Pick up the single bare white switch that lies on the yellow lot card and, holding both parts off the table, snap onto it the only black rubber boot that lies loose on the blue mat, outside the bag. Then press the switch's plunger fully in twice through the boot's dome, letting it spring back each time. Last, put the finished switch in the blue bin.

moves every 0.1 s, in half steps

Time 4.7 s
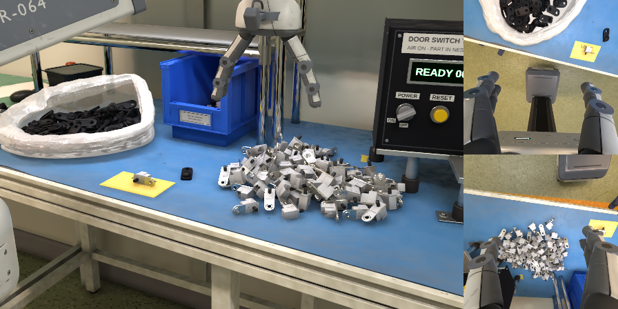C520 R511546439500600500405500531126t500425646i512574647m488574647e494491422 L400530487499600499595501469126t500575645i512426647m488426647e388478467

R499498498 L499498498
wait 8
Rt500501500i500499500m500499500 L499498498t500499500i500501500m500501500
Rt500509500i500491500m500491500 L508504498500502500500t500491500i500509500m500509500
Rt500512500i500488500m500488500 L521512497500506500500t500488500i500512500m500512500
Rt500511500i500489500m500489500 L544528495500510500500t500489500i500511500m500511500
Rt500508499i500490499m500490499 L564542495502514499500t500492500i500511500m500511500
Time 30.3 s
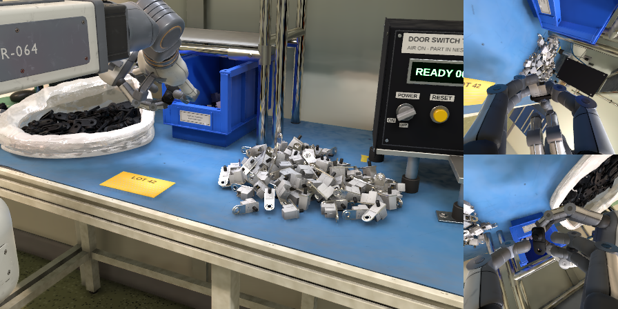C520 R467559496495562578411461525028t500477630i512522630m488522630e458521426 L465564504583555497554421528014t500515644i512488645m488479647e401528484

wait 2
R490496499
R483494498
R481496499
R486498499
R489500502
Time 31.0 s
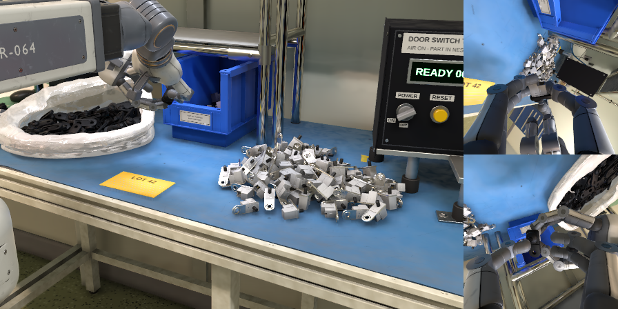C520 R464559496495562578411461525028t500477630i512522630m488522630e455521426 L465564504583555497554421528014t500515644i512488645m488479647e401528484

R493500504
R496504509
R496506514
R493508516
R493506516 Lt500484493i500509496m500519494
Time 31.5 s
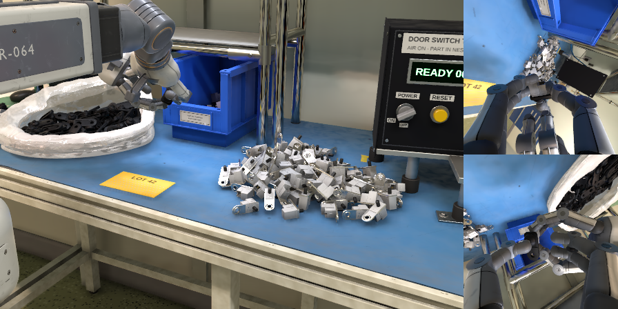C520 R463561498496562578411462525027t500478628i512522630m488522630e454522428 L465564505583556498554421528014t500514644i512488645m488479647e401528484

R493504511 Lt500482492i500511495m500520493
R495502507t500498503 Lt500480490i500513494m500522492
R497496499t500498504
R501492490
R503488485t500498505 Lt500481491
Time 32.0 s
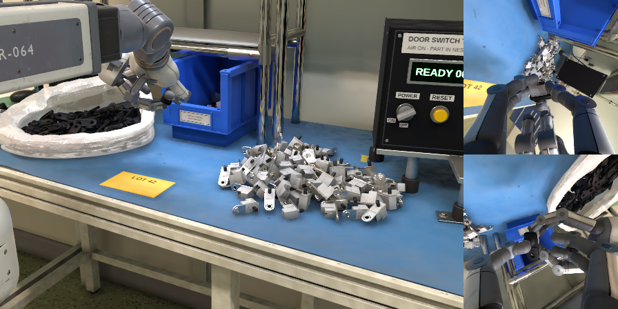C520 R463561498496562578411462525027t500477628i512522630m488522630e454522428 L465564504583556497554421528013t500514644i512489645m488479647e401528484

R504488484t500498504
R503490489
R500492493t500499500 Lt500486494i500507497m500518494
R499496498t500501498 Lt500487494i500506497m500517494
R498500504
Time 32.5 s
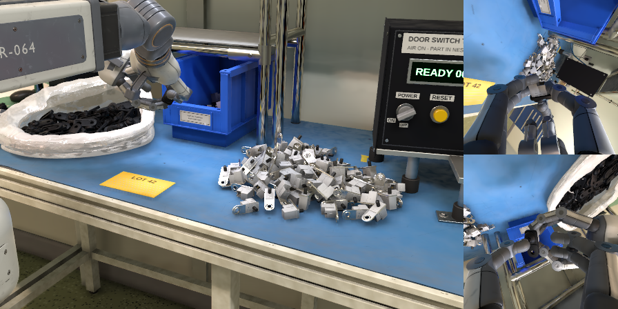C520 R464559496495562578411461525029t500475631i512522630m488522630e455521426 L465564504583555497554421528013t500514645i512489644m488479647e401528484

R495506512
R493508516t500501499
R493508516
R493508516 Lt500484493i500509496m500519493
R493506511 Lt500482491i500511495m500521492
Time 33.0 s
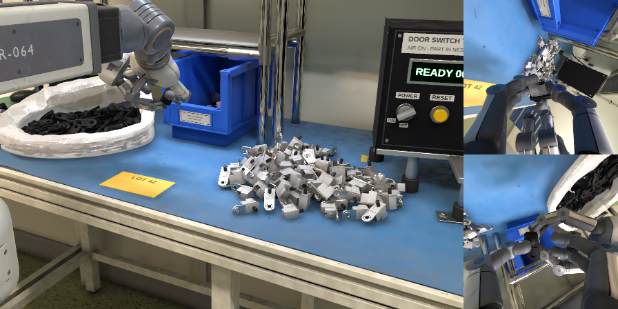C520 R463561499496562578411462525027t500478627i512522630m488522630e454523428 L465564505583556498554421528014t500514644i512488644m488479647e401528485

R495502507t500499503 Lt500480490i500513494m500523491
R496496498t500498504
R501490490 Li500514494m500524491
R503486485t500498505 Li500513494
R503486482t500499504
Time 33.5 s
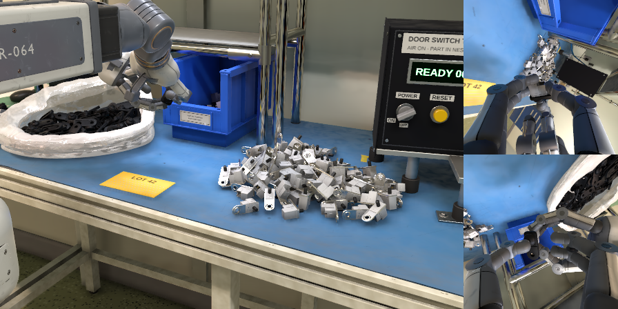C520 R463560497495562578411462525028t500476630i512522630m488522630e454522427 L465564504583555497554421528013t500514644i512489644m488479647e401528484

R504490486
Rt500501499 Lt500485494i500508497m500519494
R499496498t500501498 Lt500487495i500507498m500518494
Li500507497
Lt500486494
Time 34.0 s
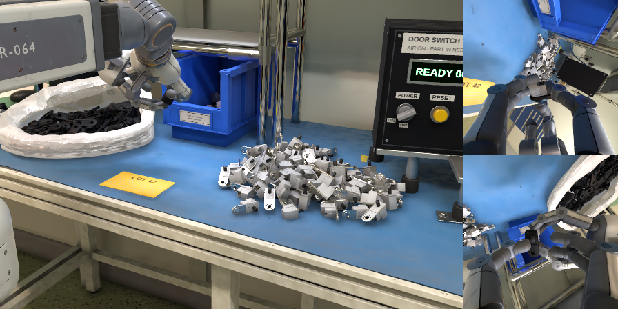C520 R464559496495562578411461525028t500477630i512522630m488522630e455521426 L465564504583555497554421528014t500515645i512489644m488479647e401528484

R500496496
R502494492503496501500
R508492486504494502500 Lt500487494i500506497m500517494
R516490479505490504500
R521486472507488508500
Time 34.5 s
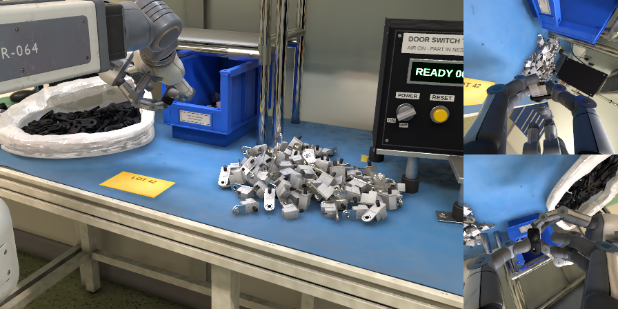C520 R465558494491560579411459521028t500477630i512522630m488522630e458521423 L465564504583555497554421528014t500515645i512489644m488479647e401528484

R526482464510484510500
R526482462512482509500
R524482465509482508500
R518486476508486507500
R513490483505492504500
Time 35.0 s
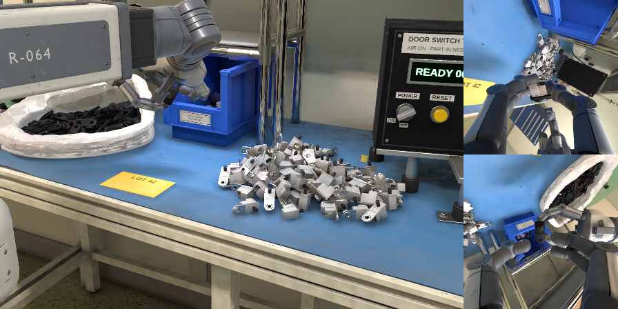C520 R471554486476552582412452505028t500477630i512522630m488522630e470522417 L465564504583555497554421528014t500515645i512489644m488479647e401528484

R506494490504496502500
R501494495
hold
hold
Rt500498502i500502503m500502503
Rt500487511i500513511m500513511
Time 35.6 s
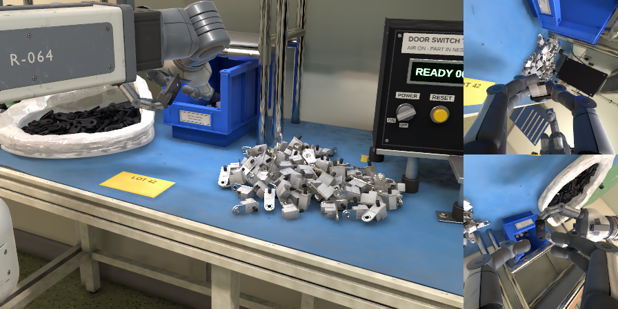C520 R472554485474551582413451503030t500476631i512523632m488523632e471522416 L465564504583555497554421528014t500515645i512489644m488479647e401528484

Rt500470517i500532517m500532517
Rt500458514i500540514m500540514
Rt500465506i500535506m500535506
hold
Rt500488497i500512498m500512498
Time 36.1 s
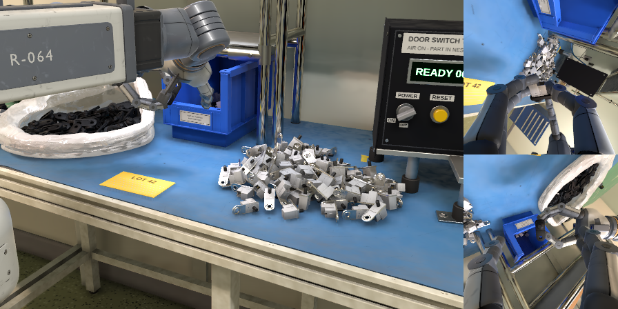C520 R472554485474551582413451503122t500430647i512569648m488569648e471522416 L465564504583555497554421528014t500515645i512489644m488479647e401528484

Rt500494498
hold
hold
Rt500511500i500492500m500492500
Rt500513500i500488500m500488500
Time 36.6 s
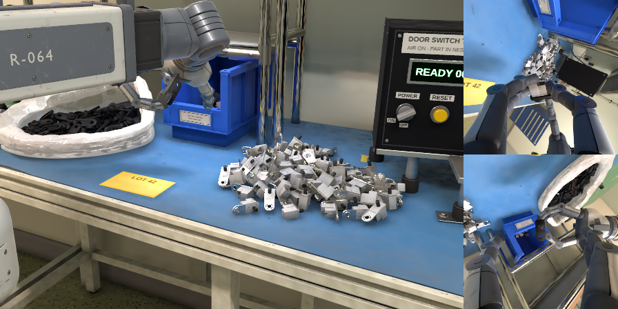C520 R472554485474551582413451503121t500431646i512569647m488569647e471522416 L465564504583555497554421528014t500515645i512489644m488479647e401528484

Rt500511500i500489500m500489500
R499498498t500508499i500490499m500490499
Rt500506500i500489500m500489500
Rt500506500i500489500m500489500
Rt500506500i500488500m500488500
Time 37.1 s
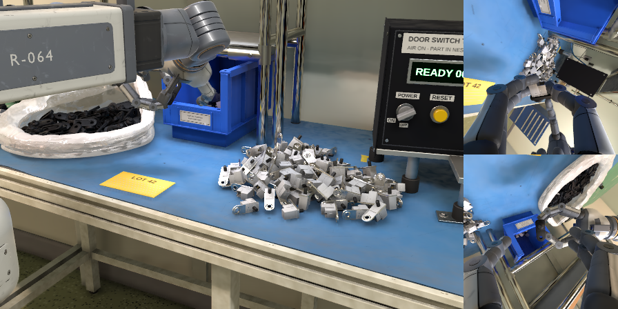C520 R472554485474551582413451503091t500444646i512552647m488552647e471522416 L465564504583555497554421528014t500515645i512489644m488479647e401528484

Rt500507500i500489500m500489500
Rt500507500i500489500m500489500
Rt500508500i500488500m500488500
Rt500508500i500488500m500488500
Rt500509500i500488500m500488500
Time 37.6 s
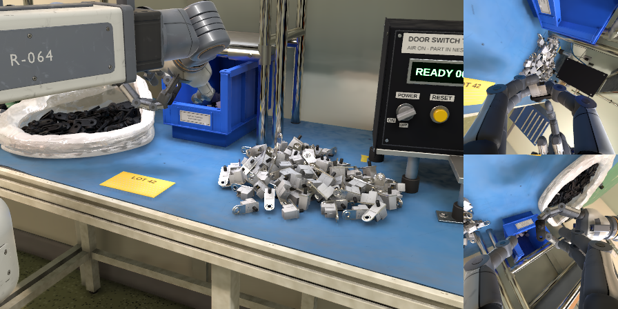C520 R472554485474551582413451503063t500455646i512535647m488534647e471522416 L465564504583555497554421528014t500515645i512489644m488479647e401528484

Rt500509500i500489500m500489500
Rt500511500i500495500m500495500
Rt500512500i500495500m500495500
Rt500512500
Rt500505499i500493499m500493499
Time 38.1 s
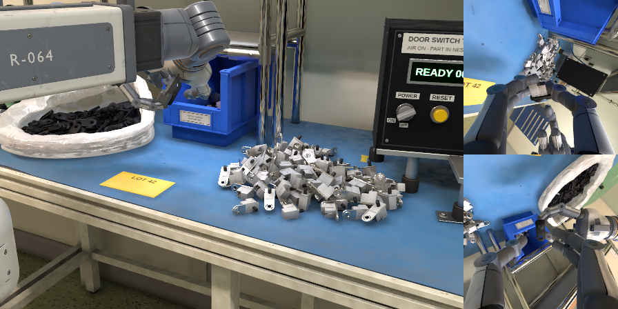C520 R472554485474551582413451503037t500471646i512525647m488525647e471522416 L465564504583555497554421528014t500515645i512489644m488479647e401528484

Rt500503500i500499500m500499500
R497498499t500502500
R497498502
R498500504
R498500504
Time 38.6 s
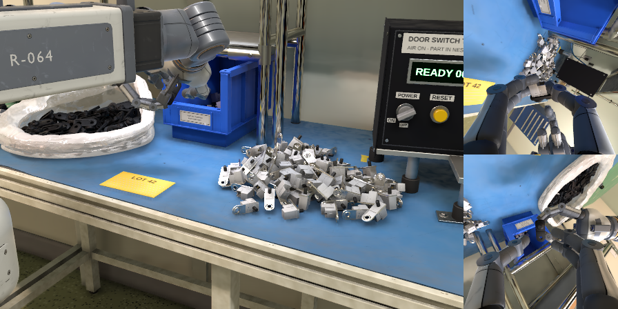C520 R472554485474551582413451503034t500473646i512524647m488524647e471522416 L465564504583555497554421528014t500515645i512489644m488479647e401528484

R498502504
R498500504
R498500504
R496500505
R496502505
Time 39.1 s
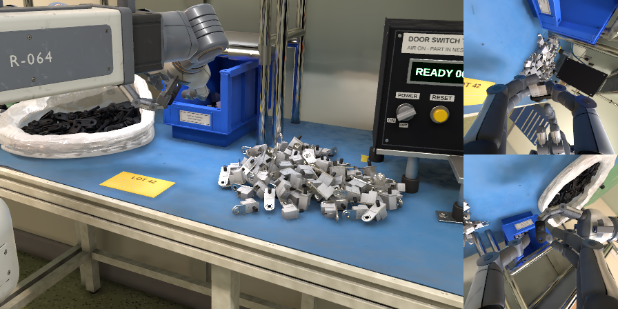C520 R471555487474551582413451503034t500474646i512525647m488524647e471523417 L465564504583555497554421528014t500515645i512489644m488479647e401528484

R496502505
hold
R498500504
R498500504
R496502505
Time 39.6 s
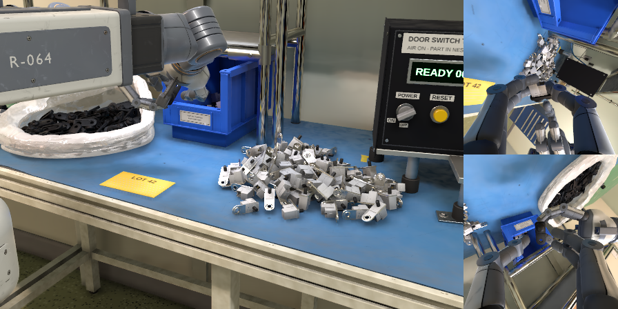C520 R471556488474551582413451503034t500474646i512525647m488524647e471524419 L465564504583555497554421528014t500515645i512489644m488479647e401528484

R496502505
R496500505
R496500505
R496502505
R497504506
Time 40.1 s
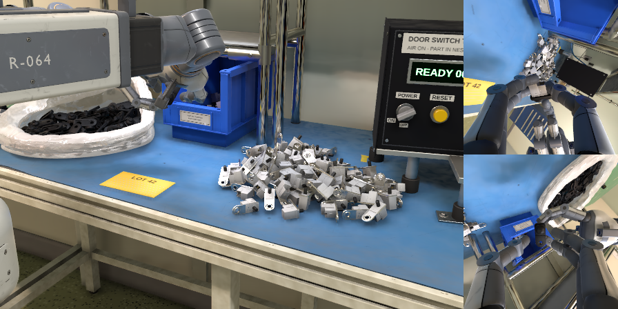C520 R470557490474551582413451503034t500474646i512525647m488524647e471525420 L465564504583555497554421528014t500515645i512489644m488479647e401528484

R496504509
R496502509
R495502507
R495502507 Lt500486494i500505498m500518494
R496504509
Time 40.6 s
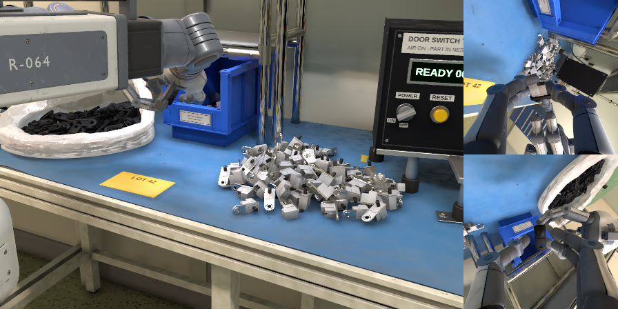C520 R469559492474551582413451503034t500474646i512525647m488524647e470526422 L465564504583555497554421528014t500515645i512489644m488479647e401528484

R496504509
R495502507
R496500505
R497500502
hold
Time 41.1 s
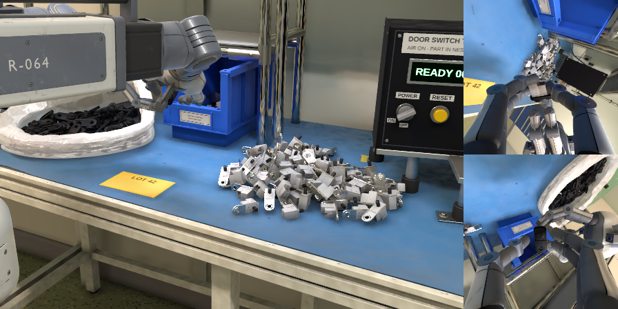C520 R469560494474551582413451503034t500474646i512525647m488524647e470527424 L465564504583555497554421528014t500515645i512489644m488479647e401528484

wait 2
R498498501
R499500503
R497502506
R495504507
R495506512
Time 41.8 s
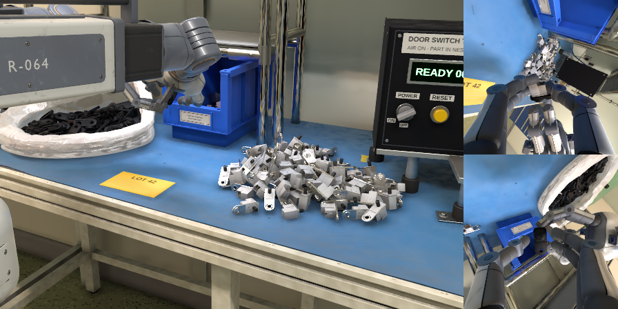C520 R469561495474551582413451503034t500474646i512525647m488524647e470528425 L465564504583555497554421528014t500515645i512489644m488479647e401528484

R496508514
R496506514502500499500
R494504510
R495502507
R496502505
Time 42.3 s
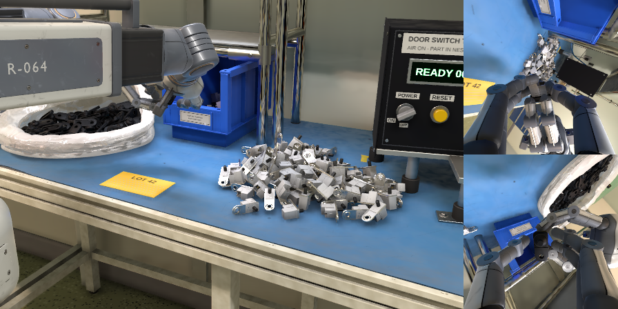C520 R468563499474550582413451503034t500474646i512525647m488524647e469530428 L465564504583555497554421528014t500515645i512489644m488479647e401528484

hold
hold
hold
Rt500505500i500495500m500495500
hold
Rt500505500i500495500m500494500
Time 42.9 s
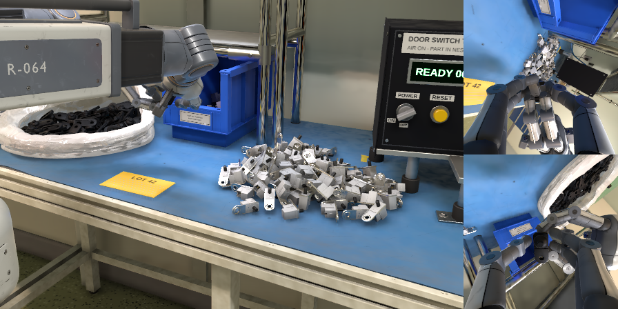C520 R468563499474550582413451503026t500478646i512521647m488521647e469530428 L465564504583555497554421528014t500515645i512489644m488479647e401528484

Rt500505500i500495500m500494500
Rt500505500i500495500m500495500
Rt500505500i500495500m500494500
Rt500503500i500494500m500494500
Rt500500499i500499500m500494500
Rt500504498i500497498m500497498
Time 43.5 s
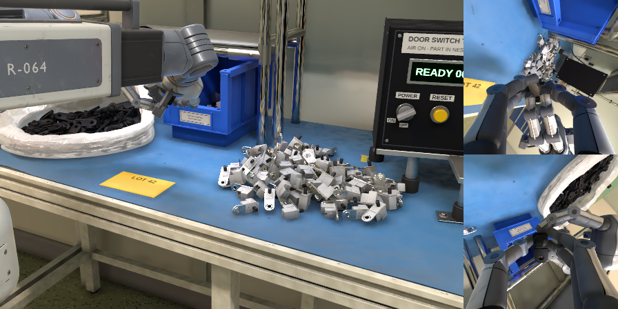C520 R468563499474550582413451503017t500481646i512516647m488515648e469530428 L466564504583555497554421528014t500515645i512489644m488479647e402528484

Rt500510496i500494497m500494497
Rt500515495i500490496m500491496
Rt500514495m500490496
Ri500490496
Rm500489496 Lt500484493i500507498m500520493
Lt500482492i500509497m500521492
Lt500480490i500510496m500523491
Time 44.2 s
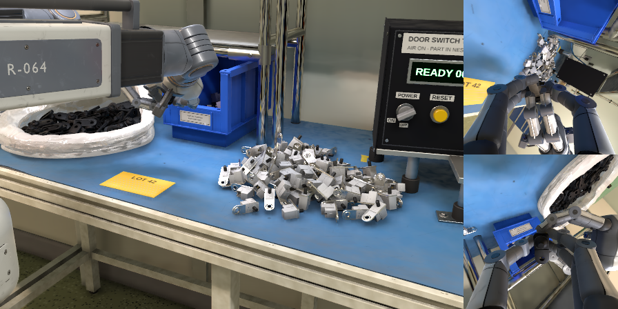C520 R468563499474550582413451502013t500484645i512515646m488514647e469530428 L466564504583555497554421528013t500514645i512490644m488479647e402528484

hold
hold
Lt500481491i500509496
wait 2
Lt500490496i500504498m500512496
Lt500499500i500501500m500501500
Lt500501500i500499500m500499500
Lt500502500i500497500m500497500
Lt500503500i500496500m500496500
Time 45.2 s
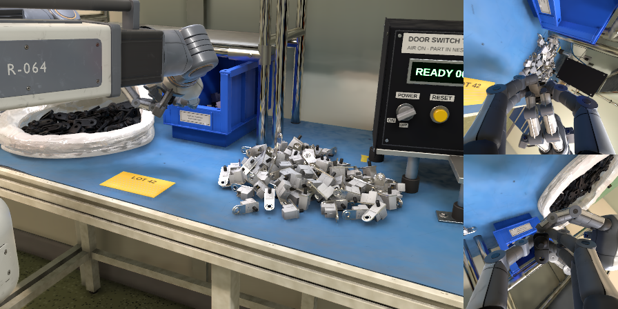C520 R468563499474550582413451503013t500485645i512515646m488514647e469530428 L465564504583555497554421528018t500517645i512488645m488477647e401528484

Lt500509500i500489501m500493500
Lt500514500i500485501m500490499
Lt500511500i500487501m500495499
Li500491501
Lt500503500m500501500
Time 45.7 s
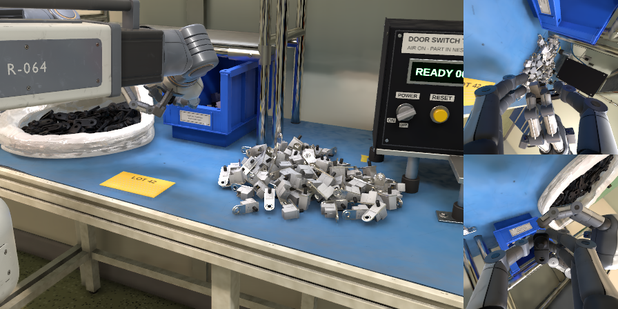C520 R468563499474550582413451503012t500485645i512515646m488513646e469530428 L465564504583555497554421528042t500530645i512471646m488469647e401528484

hold
Lt500502500
L496494498
L492492498i500499500
L482486501t500502501
L470478504
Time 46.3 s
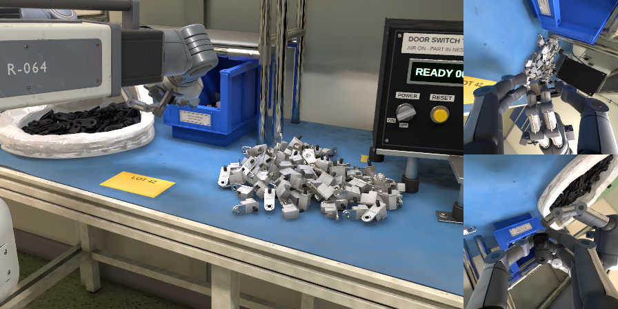C520 R468563499474550582413451503012t500485645i512515646m488513646e469530428 L463563504583556497554421528045t500532646i512470646m488470647e400527484

R500496500499504503500 L457472509
R498496501498508508500 L446468515t500499500
R499496505494516517500 L438468529
R499496510488526528500 L432468542
R502496515485536539500 L428468551
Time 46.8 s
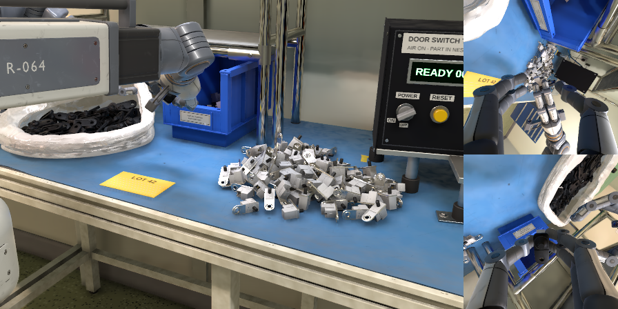C520 R468563501478552583422440517012t500485645i512515646m488513646e468529429 L449556511583555497554421528045t500532646i512470646m488470647e389521488

R501496518482542545500 L429470553
R502496520483546549500 L437472551
R501494522484550551500 L446476546
R501496522485552553500 L457482534
R501496522486552552500 L471488522
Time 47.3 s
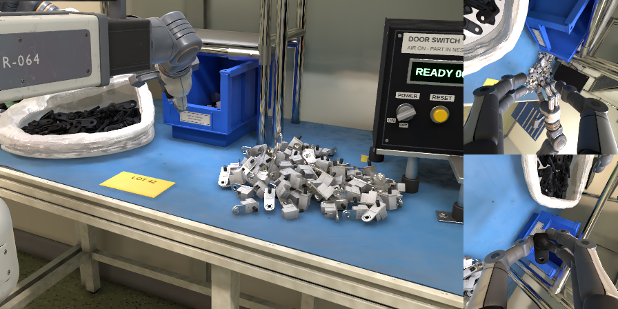C520 R469563506489557582468420551012t500485645i512515646m488513646e464527434 L435550522583555497554421528045t500532646i512470646m488470647e377517499

R503496521489554553500 L483492510
R501494522491556552500 L492494502
R501494522492556551500
R501494522493554548500
R503496521496554549500
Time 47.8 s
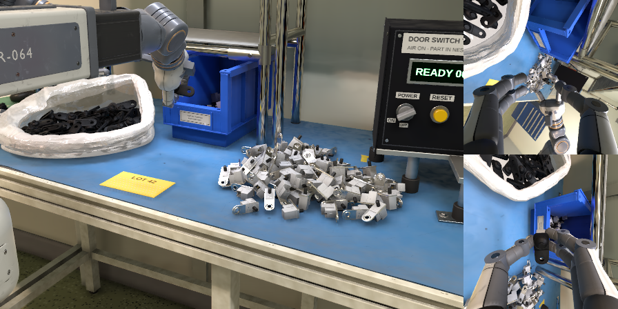C520 R470562512501561580529424558012t500485645i512515646m488513646e459525440 L434550523583555497554421528045t500532646i512470646m488470647e375516501

R502496524498556548500
R502496524499558549500
R502496524500560548500
R504496523502560547500
R502496524506560545500
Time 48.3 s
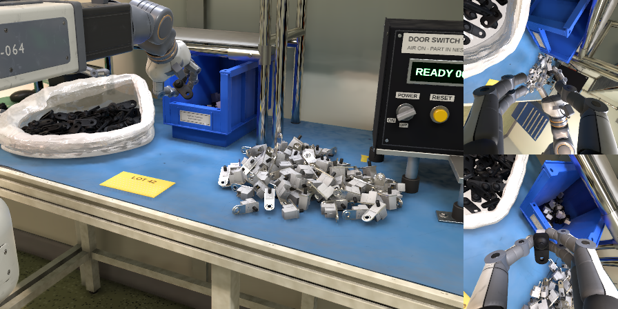C520 R471562519514564575579447530012t500485645i512515646m488513646e454523448 L434550523583555497554421528045t500532646i512470646m488470647e375516501

R502494524507560544500
R501496525509560543500
R502496524511560542500
R502496524513560543500
R503496521514558540500
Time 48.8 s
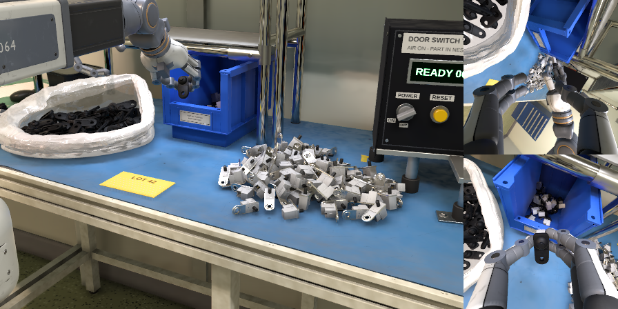C520 R472562525527566570596480481012t500485645i512515646m488513646e449522457 L434550523583555497554421528045t500532646i512470646m488470647e375516501

R502496520512552537500
R502496515512540528500
R501496509508528518500
R499496503504516511500
hold
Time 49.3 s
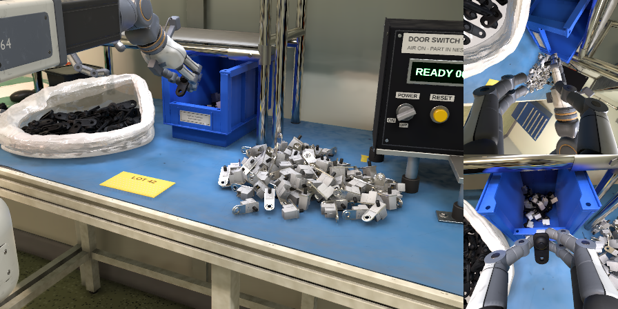C520 R473562528533567566589500455012t500485645i512515646m488513646e446521463 L434550523583555497554421528045t500532646i512470646m488470647e375516501

hold
R499498498
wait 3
R503498505
R506500515
R515504533
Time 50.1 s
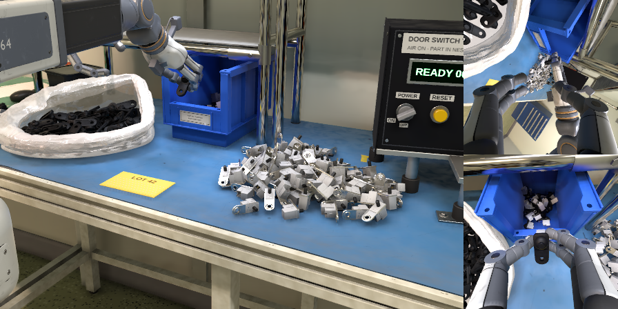C520 R473562530533567566589500455012t500485645i512515646m488513646e447521465 L434550523583555497554421528045t500532646i512470646m488470647e375516501

R521508548500502500500
R528512560
R529518566
R530524564
R527528558
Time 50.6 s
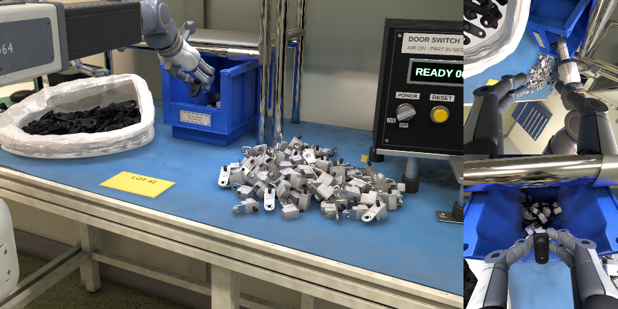C520 R480567545534567566589500455012t500485645i512515646m488513646e453525480 L434550523583555497554421528045t500532646i512470646m488470647e375516501

R523532544
R516536532
R511534519
R508532514
R505530509
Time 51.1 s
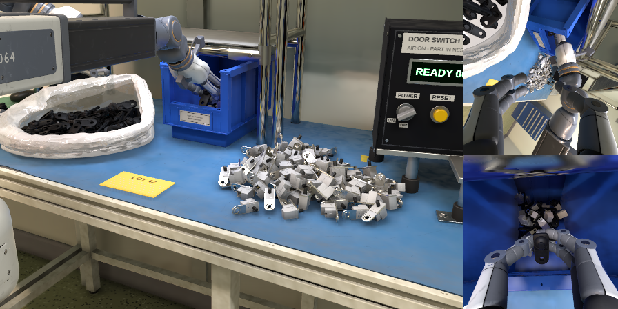C520 R484576553534567566589500455012t500485645i512515646m488513646e457533488 L434550523583555497554421528045t500532646i512470646m488470647e375516501

R504530507
R503526505
R502522503
R502512503
R501506502
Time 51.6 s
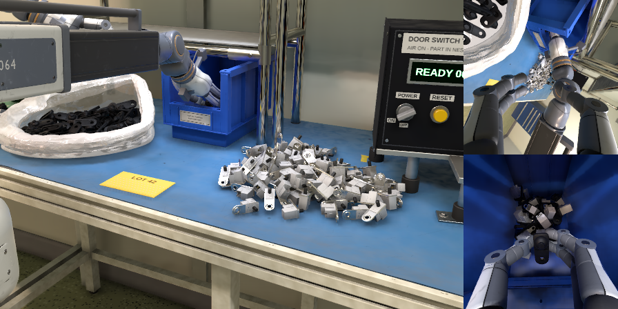C520 R485583555534567566589500455012t500485645i512515646m488513646e458539490 L434550523583555497554421528045t500532646i512470646m488470647e375516501

hold
hold
Rt500511496i500491497m500489495
hold
hold
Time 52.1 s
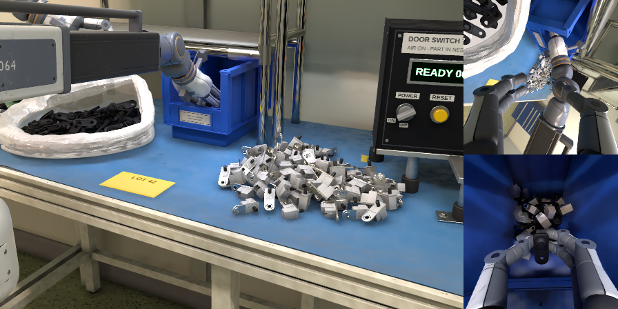C520 R485583555534567566589500455012t500485645i512515646m488513646e458539490 L434550523583555497554421528045t500532646i512470646m488470647e375516501

Rt500505498i500496499m500495498
Rt500501500i500500501m500500501
Rt500499500i500501500m500502500
Rt500498500i500503500m500503500
Rt500497499i500503499m500503499
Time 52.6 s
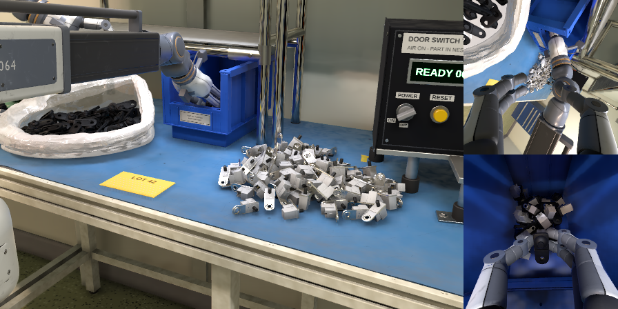C520 R485583555534567566589500455017t500482645i512517647m488516647e458539490 L434550523583555497554421528045t500532646i512470646m488470647e375516501

Rt500492500i500508500m500509500
Rt500491500i500508500m500509500
hold
hold
hold
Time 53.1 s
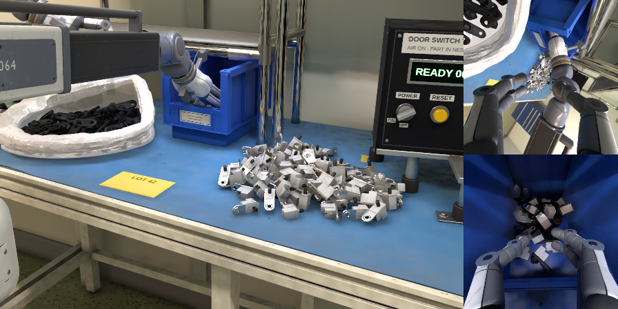C520 R485583555534567566589500455035t500473645i512525646m488525646e458539490 L434550523583555497554421528045t500532646i512470646m488470647e375516501

Ri500501500m500501500
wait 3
R498496497
R497492495
R495488491
R492482486
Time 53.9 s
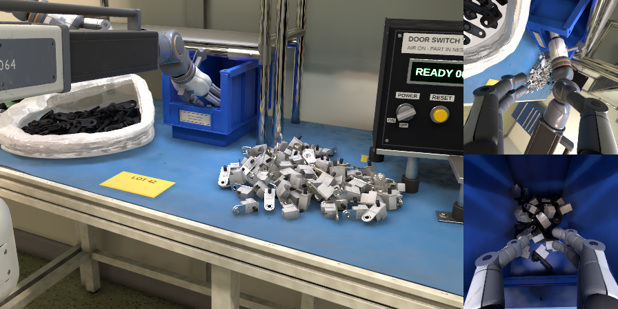C520 R484582554534567566589500455036t500473645i512526646m488526646e457538490 L434550523583555497554421528045t500532646i512470646m488470647e375516501

R491474480
R487464473
R484456468
R480450461
R476446454
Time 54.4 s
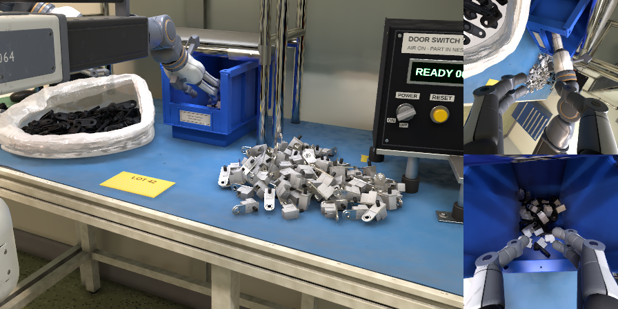C520 R481573546534567566589500455036t500473645i512526646m488526646e454531483 L434550523583555497554421528045t500532646i512470646m488470647e375516501

R472444444
R468446437
R465450432
R464458433
R467466438
